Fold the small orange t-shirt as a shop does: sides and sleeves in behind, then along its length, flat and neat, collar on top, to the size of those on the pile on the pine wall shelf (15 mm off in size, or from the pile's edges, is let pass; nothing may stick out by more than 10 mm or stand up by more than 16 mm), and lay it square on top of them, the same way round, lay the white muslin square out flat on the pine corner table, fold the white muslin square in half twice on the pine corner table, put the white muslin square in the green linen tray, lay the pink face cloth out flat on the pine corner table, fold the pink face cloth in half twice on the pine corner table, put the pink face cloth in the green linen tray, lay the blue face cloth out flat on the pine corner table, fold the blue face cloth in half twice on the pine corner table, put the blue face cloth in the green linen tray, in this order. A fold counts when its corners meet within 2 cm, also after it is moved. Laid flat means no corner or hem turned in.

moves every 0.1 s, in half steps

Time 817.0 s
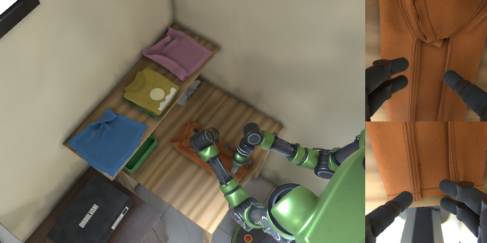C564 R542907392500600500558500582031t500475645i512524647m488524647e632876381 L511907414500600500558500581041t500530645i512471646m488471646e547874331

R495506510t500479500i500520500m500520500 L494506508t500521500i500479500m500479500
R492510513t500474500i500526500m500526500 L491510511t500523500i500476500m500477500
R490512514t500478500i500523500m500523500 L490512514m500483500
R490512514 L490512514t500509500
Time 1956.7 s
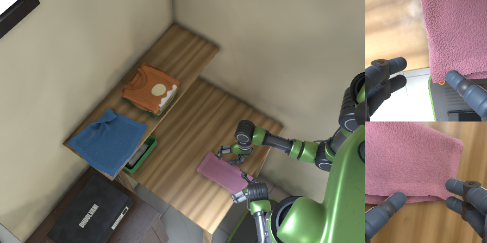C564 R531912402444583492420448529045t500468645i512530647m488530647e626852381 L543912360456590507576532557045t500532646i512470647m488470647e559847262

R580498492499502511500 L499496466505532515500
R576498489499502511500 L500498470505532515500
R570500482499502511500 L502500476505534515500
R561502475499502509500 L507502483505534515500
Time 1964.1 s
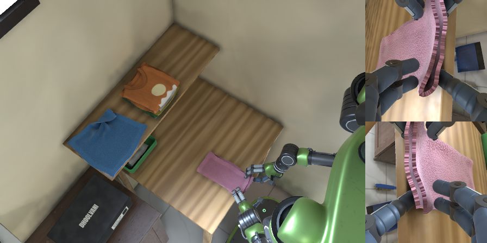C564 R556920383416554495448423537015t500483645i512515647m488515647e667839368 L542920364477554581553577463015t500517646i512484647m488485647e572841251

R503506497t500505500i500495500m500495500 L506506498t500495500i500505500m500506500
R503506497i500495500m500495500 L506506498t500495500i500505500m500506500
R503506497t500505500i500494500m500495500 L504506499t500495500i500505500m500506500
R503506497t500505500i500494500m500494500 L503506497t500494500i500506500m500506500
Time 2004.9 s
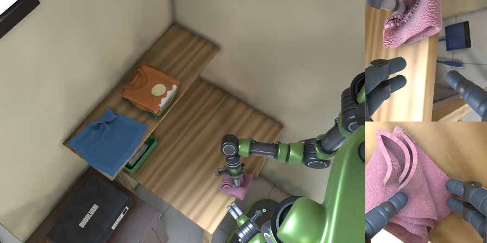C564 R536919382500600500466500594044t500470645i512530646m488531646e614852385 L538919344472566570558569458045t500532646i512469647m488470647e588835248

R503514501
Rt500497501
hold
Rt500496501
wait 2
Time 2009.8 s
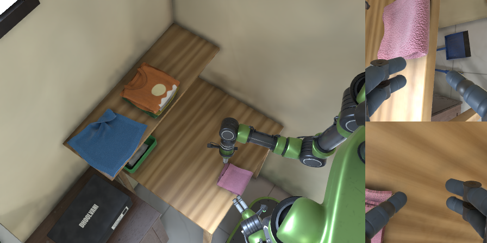C564 R529909412503595531510469595045t500469645i512530646m488531646e611852386 L545918353475563573558570459045t500532646i512469647m488470647e574836244

R497510492494530502500 L534496545506506498500
R497512492496530501500 L535496547506504498500
R497512492496530501500 L534496550506504498500
R499516492496526501500 L534498550506504498500
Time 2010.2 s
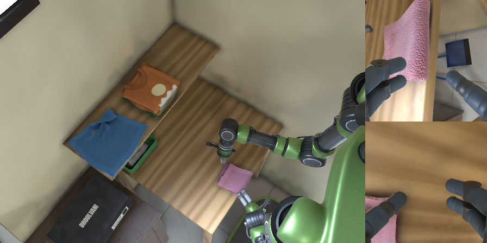C564 R528911411507596528525472593045t500469645i512530646m488531646e611852386 L550918360478561576557571459045t500532646i512469647m488470647e564839245

R501518491496524501500 L532498550506506498500
R503522490496520501500 L530498551
R505522490498518501500 L526498552504504501500
R505522490498516501500 L520498552
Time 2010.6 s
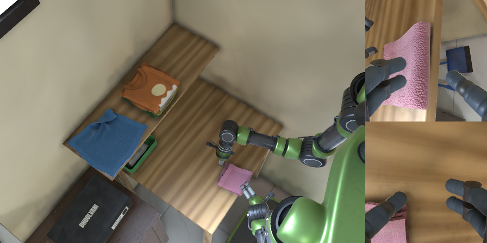C564 R528915409510596525535473590045t500469645i512530646m488531646e612852386 L554918368480559578557572460045t500532646i512469647m488470647e558842250

R505522490498514501500 L513496551502502499500
R504522492498510501500 L506496549
R504520494498508501500 L500496544
R505516496 L496498537
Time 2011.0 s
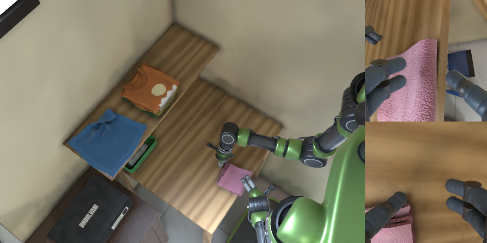C564 R529918408511597523541474588045t500469645i512530646m488531646e612852386 L555917376481559578557572460045t500532646i512469647m488470647e557845257

R505514496 L493498530
R505514496 L493498522
R503512497 L493498515
R503508497
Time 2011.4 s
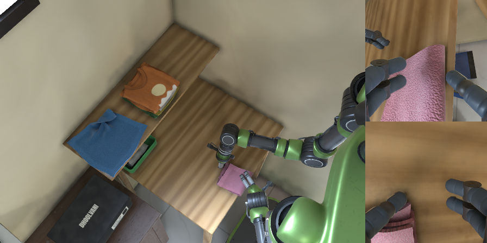C564 R529921408511597523541474587045t500469645i512530646m488531646e612852386 L554917379481559578557572460045t500532646i512469647m488470647e558846260

hold
R502502499
hold
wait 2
R505498496
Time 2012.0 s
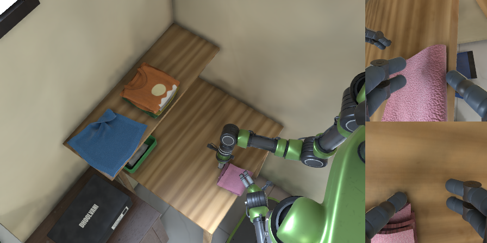C564 R529921408511597523541474587045t500469645i512530646m488531646e612852386 L553917380481559578557572460045t500532646i512469647m488470647e558846261

R507498496
R510498492
R510498492
R512498492
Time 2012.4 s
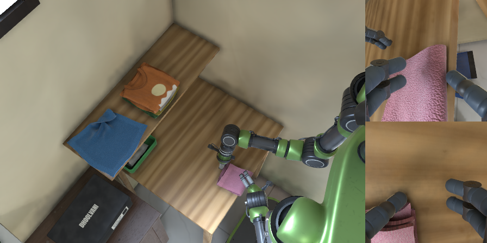C564 R530921407511597523541474587045t500469645i512530646m488531646e614852386 L553917380481559578557572460045t500532646i512469647m488470647e558846261

R512500492
R512500492
R512500492
R512500492
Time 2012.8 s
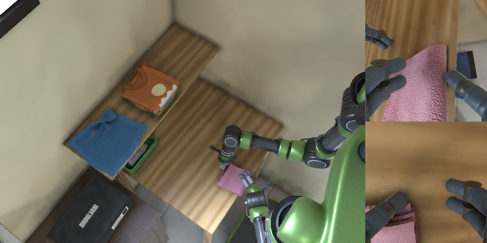C564 R532921406511597523541474587045t500469645i512530646m488531646e615852385 L553917380481559578557572460045t500532646i512469647m488470647e558846261

R510498492
R507498496
hold
R499498503
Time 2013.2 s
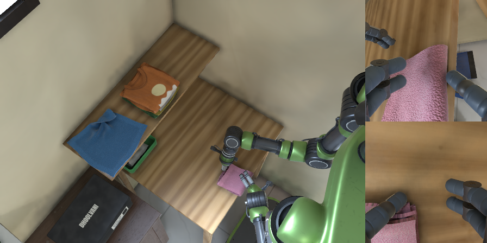C564 R533921405511597523541474587045t500469645i512530646m488531646e617852385 L553917380481559578557572460045t500532646i512469647m488470647e558846261

R494498508
R489498512
R487498513
R487498513
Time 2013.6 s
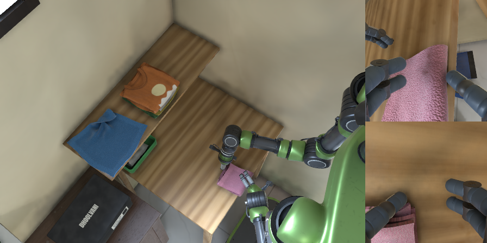C564 R532921407511597523541474587045t500469645i512530646m488531646e615852385 L553917380481559578557572460045t500532646i512469647m488470647e558846261

R487496513
R493488515502496499500
R495478516503494501500
R498470518503492501500
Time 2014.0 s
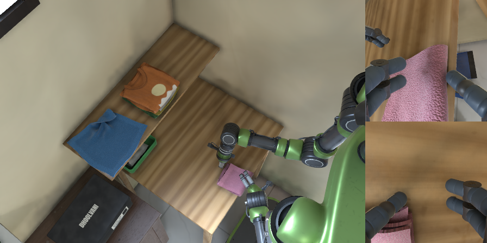C564 R530920409511597524540474588045t500469645i512530646m488531646e613852386 L553917380481559578557572460045t500532646i512469647m488470647e558846261

R500466519502490499500
R500466519502490499500
R500468519502490499500
R500476513502492499500
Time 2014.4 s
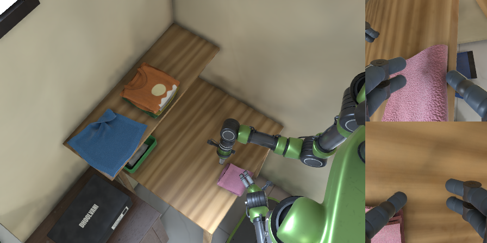C564 R530915412510596525535473590045t500469645i512530646m488531646e612852386 L553917380481559578557572460045t500532646i512469647m488470647e558846261

hold
hold
hold
hold
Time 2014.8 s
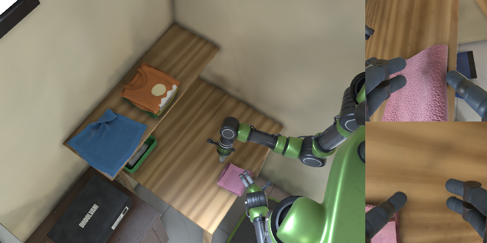C564 R529913413509596526533473590045t500469645i512530646m488531646e612852387 L553917380481559578557572460045t500532646i512469647m488470647e558846261

R502484499 L507500489
R501472497 L511500477
R506472485496494499500 L513500464497500499500
R509484471492486501500 L510500454
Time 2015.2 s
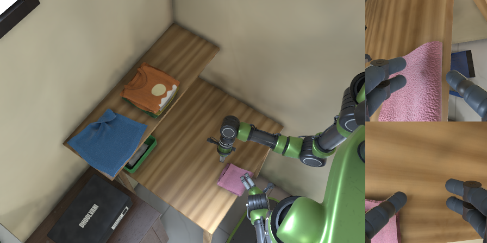C564 R530910412509596525532473591045t500469645i512530646m488531646e612852387 L555917376481560578557571459045t500532646i512469647m488470647e558846258

R512496460490480501500 L498498446497498497500
R514504453488478502500 L486498435496498499500
R513506451488476502500 L473500427494496500500
R513506451487476500500 L465500421494494500500
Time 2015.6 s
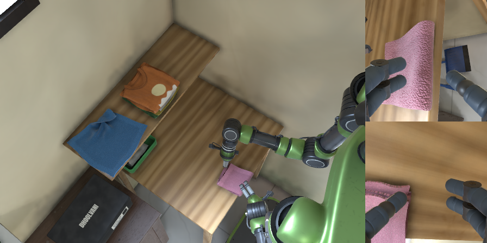C564 R531910406506598521523479595045t500469645i512530646m488531646e614852386 L553917368481561576558570458045t500532646i512469647m488470647e560842251

R514506453487476500500 L460502421494494500500
R514506453485476501500 L460500425494494500500
R514506453485476501500 L462502433494494502500
R514506453486476503500 L463502441495494504500
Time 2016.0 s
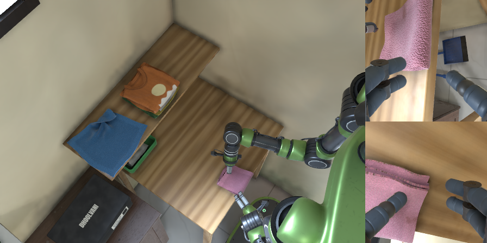C564 R533911398503599513508486599045t500469645i512530646m488531646e616852385 L546918355478564573559569458045t500532646i512469647m488470647e571838246

R514508453486476503500 L466504448496494506500
R514508453486476503500 L467504454496494506500
R512508454487476500500 L468504456496492506500
R511506452487476500500 L469504460496494506500
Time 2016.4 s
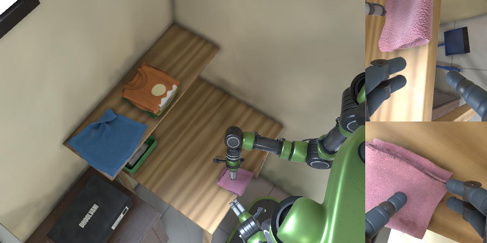C564 R535912390501600507495493600045t500469645i512530646m488531646e617852384 L540918347474565571559569458045t500532646i512469647m488470647e582835246

R511506452487476500500 L478502472
R512508456487476500500
R510518467490472501500 L496500493498498501500
R506530481494468500500
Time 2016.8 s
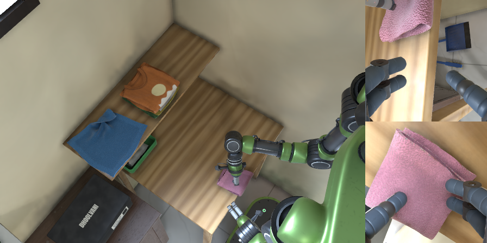C564 R536914384500600501481499598045t500469645i512530646m488531646e617852384 L538919344472566570559570458045t500532646i512469647m488470647e588835248

R503536490496468501500
R501534497498472501500
R500528500500480500500
R500522500
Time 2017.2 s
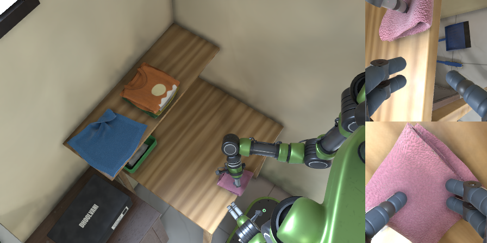C564 R536920383500600500467500595045t500469645i512530646m488531646e615852384 L538919344472566570559569458045t500532646i512469647m488470647e588835248

R502514499
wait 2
Rm500500501
Rt500499501
Ri500500501
R503504501500502500500
R504504501500508500500t500499500
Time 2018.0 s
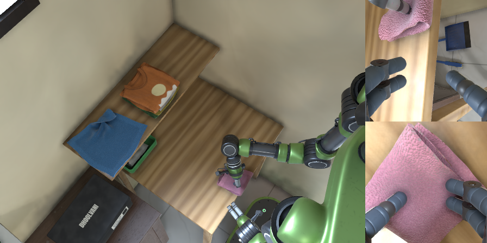C564 R536920383500600500466500594045t500469646i512530646m488530647e614852385 L538919344472566570559569458045t500532646i512469647m488470647e588835248

R504506501500518500500
R506506500498524501500
R508504499498530501500
R509504501499532498500i500501500
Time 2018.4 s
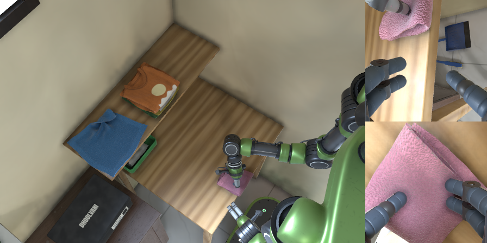C564 R536920383499600500476500597045t500469646i512530647m488530647e617852384 L538919344472566570559569458045t500532646i512469647m488470647e588835248

R511504501499534498500
R511506501499536498500
R510506499500538500500i500502500
R511504501500540500500
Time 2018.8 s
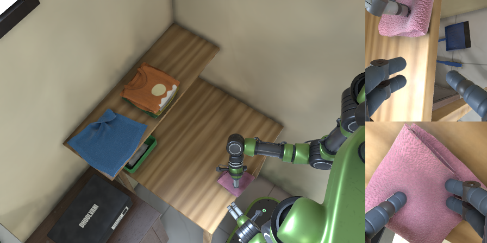C564 R537920383500600500494500600045t500468646i512530646m488530647e620852384 L538919344472566570559569458045t500532646i512469647m488470647e588835248

R511504501500542500500
R511504501498544501500
R511504501498546501500i500502501
R513504500498548501500
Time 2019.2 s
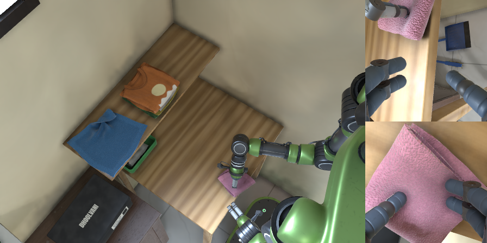C564 R539920383500600500516500599045t500468646i512530646m488530647e625852383 L538919344472566570559569458045t500532646i512469647m488470647e588835248

R513504500500548500500
R513506500500548500500i500502501
R511506501500550500500
R511506501498550501500i500503501m500501500
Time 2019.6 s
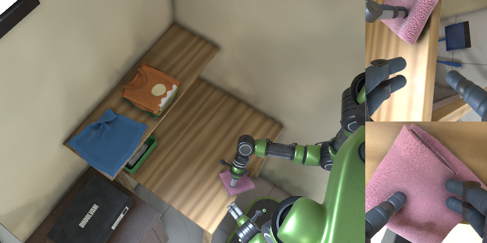C564 R540920383500600501540500592045t500468646i512530647m488530647e631852381 L538919344472566570559569458045t500532646i512469647m488470647e588835248

R511504501498550501500
R513504500498548501500
R513504500500548500500i500503500
R513506500500546500500
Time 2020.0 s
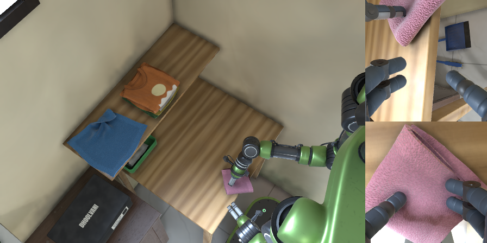C564 R541920383499600500562500578045t500468646i512530647m488531646e636851381 L538919344472566570559569458045t500532646i512469647m488470647e588835248

R510506499500546500500
R510504499498544501500
R510504499498542501500
R511504501498538501500
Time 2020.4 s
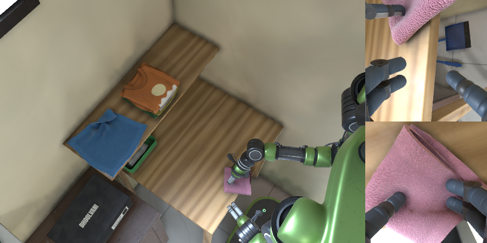C564 R542920383500600500577500564046t500468646i512531646m488531646e640850380 L538919344472566570559569458045t500532646i512469647m488470647e588835248

R509504501500536500500
R508506499500534500500
R508506499500534500500i500503501
R508504499500534500500m500500501
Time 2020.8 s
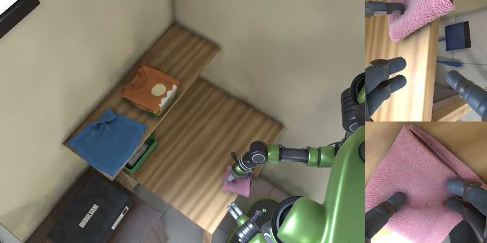C564 R543920383500600500588500547046t500468646i512530646m488531646e643850381 L538919344472566570559569458045t500532646i512469647m488470647e588835248

R508504499498530501500
R506504500498522501500
hold
R504494501
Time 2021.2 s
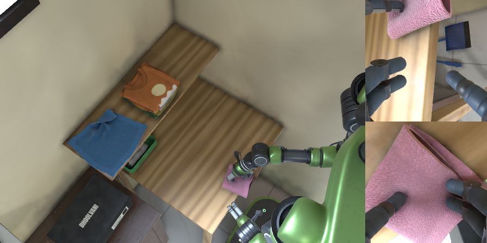C564 R544920383500600500594500535045t500468646i512531647m488530647e645849381 L538919344472566570559569458045t500532646i512469647m488470647e588835248

R504482499500504500500
R504466499t500501500
R502456499i500502501
R500462500i500501500m500500499
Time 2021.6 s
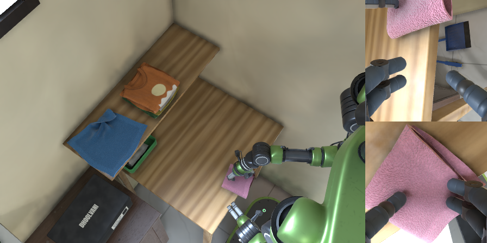C564 R544916383500600500594500534046t500468646i512533647m488531647e646849381 L538919344472566570559569458045t500532646i512469647m488470647e588835248

Ri500498500
hold
Ri500498499
hold
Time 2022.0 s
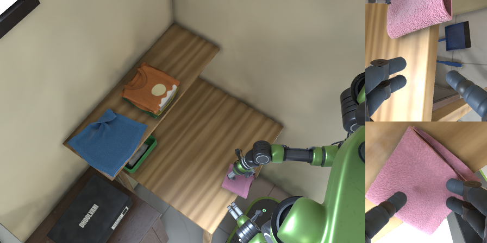C564 R544913383500600500594500534045t500469646i512531647m488530646e646849381 L538919344472566570559569458045t500532646i512469647m488470647e588835248

hold
R504500499503488503500 L503500501
R506500498508474506500 L506502504503502501500
R508500497511464509500 L508504506
R508498497514458510500 L508504506
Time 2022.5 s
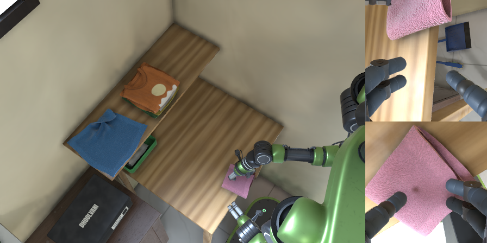C564 R545913383497600503590501543045t500469646i512531646m488530646e648848381 L539919345472565570558570458045t500532646i512469647m488470647e587835248

R508498497515458512500 L510504505502502499500
R508498499515458512500 L510504505502502499500
R510500499513458513500 L511504507504502499500
R510500499513458513500 L509502508
